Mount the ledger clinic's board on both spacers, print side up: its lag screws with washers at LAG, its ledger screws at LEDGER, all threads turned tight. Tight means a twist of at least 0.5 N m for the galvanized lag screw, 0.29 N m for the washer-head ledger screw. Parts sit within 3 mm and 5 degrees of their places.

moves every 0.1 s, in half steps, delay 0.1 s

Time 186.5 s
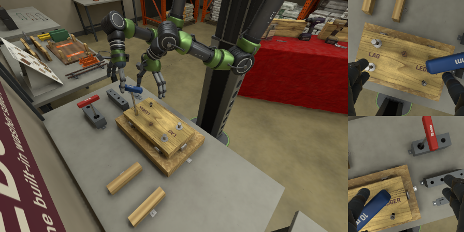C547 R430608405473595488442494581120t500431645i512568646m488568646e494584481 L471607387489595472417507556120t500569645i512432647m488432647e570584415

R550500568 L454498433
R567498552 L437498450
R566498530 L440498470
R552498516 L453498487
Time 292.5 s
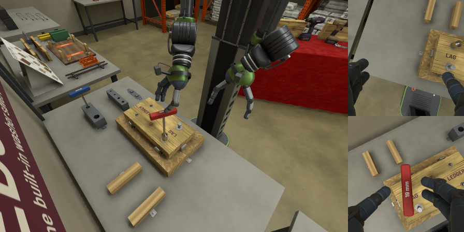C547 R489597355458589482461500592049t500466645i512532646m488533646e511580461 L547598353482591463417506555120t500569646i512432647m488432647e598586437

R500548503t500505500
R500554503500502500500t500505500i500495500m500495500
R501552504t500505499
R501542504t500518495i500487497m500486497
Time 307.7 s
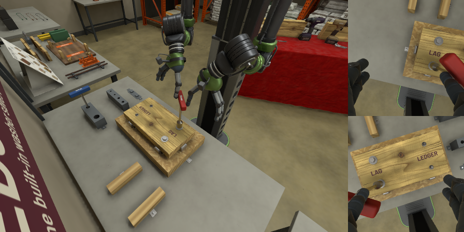C547 R492605394472595488446495584118t500433646i512568647m488568647e512587493 L524606357489596474420507560114t500563647i512432647m488432647e593587422

R571504478t500497499 L432498525t500510498
R563502464t500492498 L444498543t500514497
R547502465t500487497 L460500542t500518495
R530502473t500482496 Lt500522494
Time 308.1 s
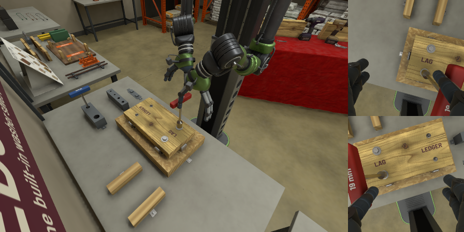C547 R501606393473595488444494583105t500446649i512568647m488568647e513587493 L514606358489595472418507557105t500554649i512432647m488432647e590587419

Rt500479495 Lt500524492
Rt500474493 Lt500526491
Rt500472492 Lt500526491
Rt500472491 Lt500523491
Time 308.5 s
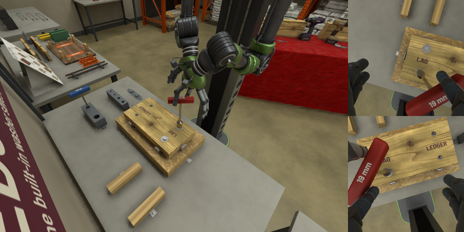C547 R504606390473596489443493582107t500444649i512568647m488568647e513587490 L512606360489595472417506555113t500562647i512432647m488432647e590587419

R503494494t500474490 Lt500519492
Rt500476490
Rt500479490 Lt500511495
Lt500508496
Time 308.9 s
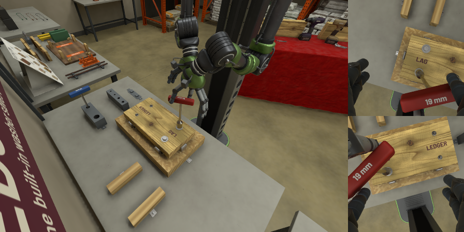C547 R504607391473596489442492581121t500430645i512568647m488568647e513587490 L511606360489595472416507555126t500577643i512432647m488432647e590587419

Lt500505497
Rt500488495 Lt500503498
R500494494t500490496 Lt500501499
R487484510t500492497 L513490493t500501500
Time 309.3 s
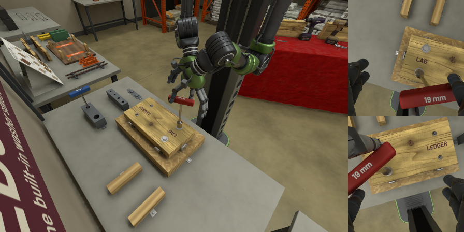C547 R505607391473596489441492581126t500424643i512568647m488568647e513587490 L511606361489595472417507555126t500577642i512432647m488432647e590587419

R469470531t500494497 L533476471t500500501
R442456540t500496498 L558460462t500498501
R422452537t500501500 L580452467t500495502
R415458508t500509504 L585456498t500494502
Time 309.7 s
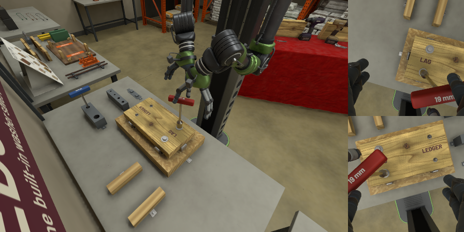C547 R499602394473596488442494581126t500418641i512568647m488568647e513587491 L516603357489595472417507556126t500576643i512432647m488432647e590587418

R420470472t500511505 L583468533t500494502
R450486434t500510504 L550488571
R488504405 L513506599
R511528414 L491530590
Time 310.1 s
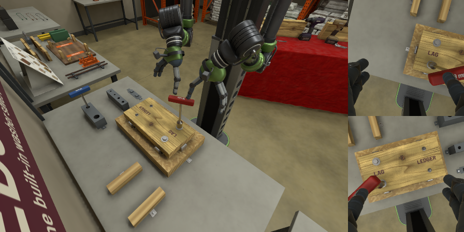C547 R488598390473596488442494581122t500429645i512568647m488568647e510586486 L527598361489595472418507556121t500570645i512432647m488432647e594587423

R513550445 L491550559
R500550489 L505550517
R486536525 L520536480
R482516551 L520518458
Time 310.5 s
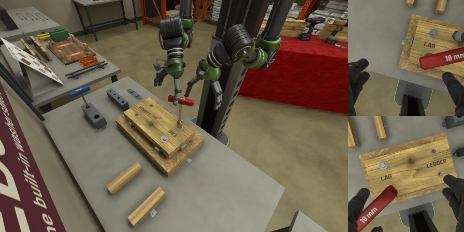C547 R489605381473596489442493582120t500431646i512568647m488568647e510585479 L526605369489595472418507556120t500569645i512432647m488432647e602586430

R488506565 L513506442
R505502568 L495502438
R525504568 L477498433
R546504561t500508503 L455498440t500494502
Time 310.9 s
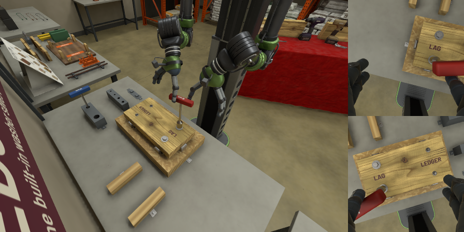C547 R487606389472595488444494583126t500424643i512568647m488568647e510586486 L528606363489596474419506559125t500574644i512432647m488432647e599586429

R562504549t500510503 L438498451t500494502
R572506531t500509503 L428498472t500496502
R575506508t500504501 L424498496
R572504482t500498499 L430498520t500509498
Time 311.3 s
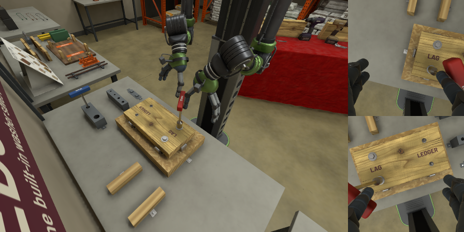C547 R495606395472595488445495584112t500438648i512568647m488568647e512587494 L520607356489596473419507559109t500558648i512432647m488432647e592587421

R565502464t500493498 L442498540t500514496
R550502462t500488497 L457500542t500518495
R533502471t500483496 L471502536t500521494
Rt500479495 Lt500524493
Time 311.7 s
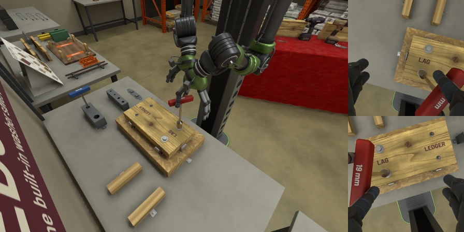C547 R503606391473595488444494582104t500447649i512568647m488568647e513587492 L513606359489595472417507556106t500555649i512432647m488432647e590587419

Rt500474493 Lt500526491
Rt500472492 Lt500526491
Rt500472490 Lt500523490
Rt500474490 Lt500519491
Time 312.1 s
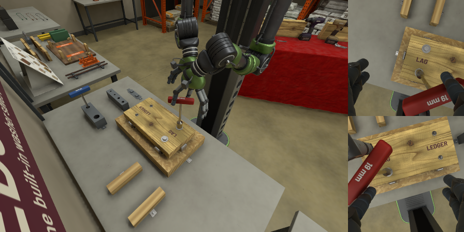C547 R504607390473596489442493581112t500439648i512568647m488568647e513587490 L511606360489595472417506555120t500569646i512432647m488432647e590587419

Rt500476490 Lt500515493
Rt500479491 L500498511t500511495
Rt500482492 Lt500507497
Rt500485493 Lt500504498
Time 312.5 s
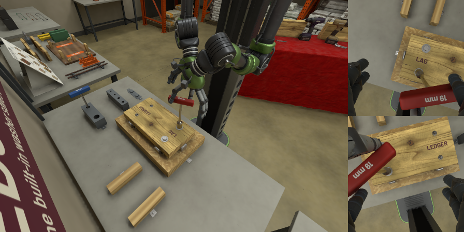C547 R505607391473596489442492581125t500426644i512568647m488568647e513587490 L511607361489595472416507555126t500578642i512432647m488432647e591587419

R500494494t500488494 Lt500502499
Rt500490495 Lt500501500
R490486507t500491496 L511492497t500500501
R471472528t500492497 L530478476t500499501
R447458540t500495498 L556464462t500497501
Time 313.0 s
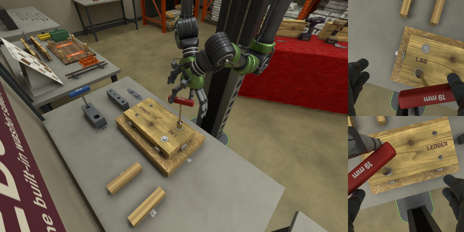C547 R504607391473596489441492580126t500423642i512568647m488568647e513587490 L511606361489595472417507555126t500577643i512432647m488432647e590587419

R426452539t500499500 L577452464t500495501
R416456515t500509504 L585454490500502500500t500494502
R418466479t500512505 L583466525t500495502
R443484441 L559484563
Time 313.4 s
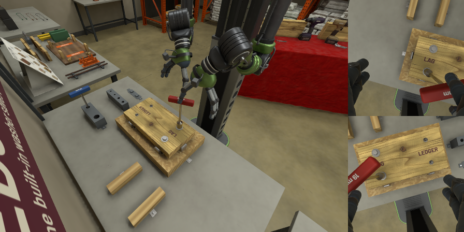C547 R495601395473596488442494581126t500420641i512568647m488568647e512587492 L521601356488595472418506556123t500573644i512432647m488432647e591587419

R481502409t500506502 L520504595
R507524410 L495524595
R513546437 L489548569
R503550480 L501552527
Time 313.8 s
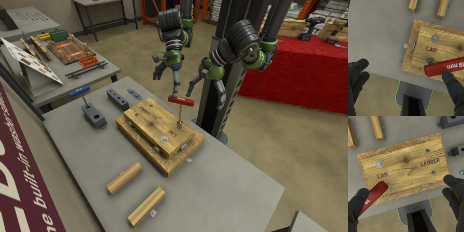C547 R489600384473596489442494582121t500430645i512568647m488568647e509585480 L526600366489595472418507556120t500569646i512432647m488432647e598587428

R487538518 L516540487
R481520546 L520520461
R487508563 L515508444
R502502568 L498502438
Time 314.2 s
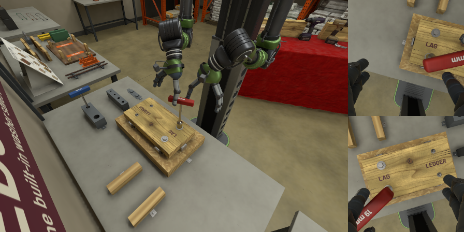C547 R488606383473596488442494582121t500430645i512568647m488568647e510586482 L527606368489595472418507556120t500569646i512432647m488432647e602586431

R522504568t500503501 L481500435
R542504563t500508503 L460498439t500494502
R559504552t500510503 L443498450
R572506533t500510503 L431498467t500495501
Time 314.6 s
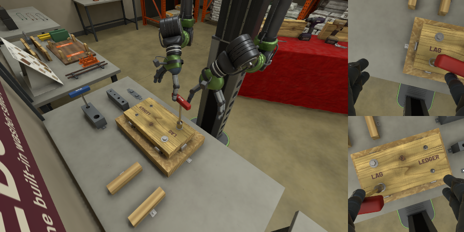C547 R489606392472595488445495584126t500425644i512568647m488568647e511587490 L527607360488596474420506560123t500572645i512432647m488432647e596587426

R576506512 L424498491
R575504488 L429498516t500507498
R567504468t500494499 L439498538t500512497
R553502462t500488498 L453500543t500516496
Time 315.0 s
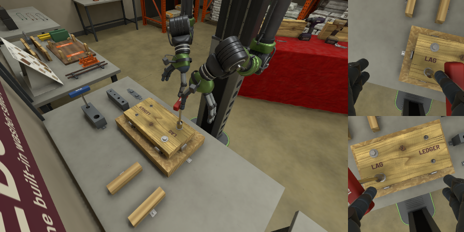C547 R498607395473595488445495583108t500443648i512568647m488568647e513587494 L517607356489596473419507558107t500556648i512432647m488432647e591587419

R534502469t500483496 L468502536t500520495
Rt500479495 Lt500523493
Rt500475493 Lt500525492
R507498493t500472491 Lt500526491
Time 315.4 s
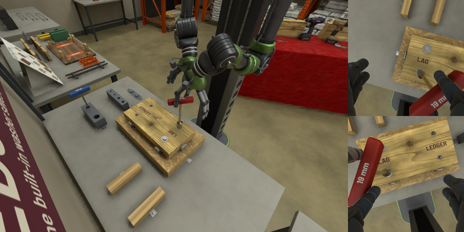C547 R504607391473596489443493582103t500448650i512568647m488568647e513587491 L512607360489595472417506555108t500557649i512432647m488432647e590587419

Rt500471490 Lt500525491
Rt500472490
Rt500475490 Lt500516493
Rt500478490
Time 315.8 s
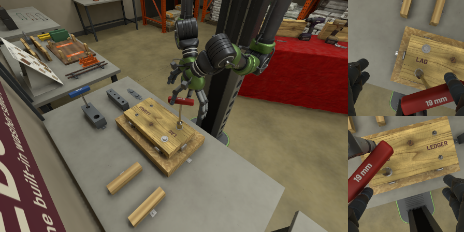C547 R504608391473596489442493581117t500434646i512568647m488568647e513587490 L511607360489595472417506555125t500574644i512432647m488432647e591587419

Lt500509495
Lt500506497
Rt500488495 Lt500503498
Rt500490496 Lt500501499
